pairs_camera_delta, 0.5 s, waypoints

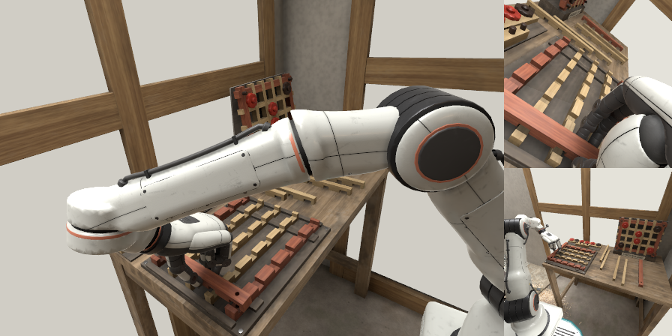R -102 222 617, 12 86 50, 62 -46 64, 20, tips 20 45 176, 33 86 178, 8 87 178, -15 61 79, -31 60 72. Base. Camera 524, -6 -90 -44

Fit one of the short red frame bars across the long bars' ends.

position x=+0 y=+4 z=+2 rotation rx=+0.0 ry=+0.0 rz=-0.1 grip=-15 thumb thumb_x=+3 thumb_y=+30 thumb_z=-11 index index_x=-2 index_y=-17 index_z=-6 middle middle_x=+0 middle_y=-15 middle_z=-6 ring ring_x=+0 ring_y=+0 ring_z=+0 little little_x=+1 little_y=+0 little_z=+0 | base forward=+0 left=+0 turn_left=+0.0
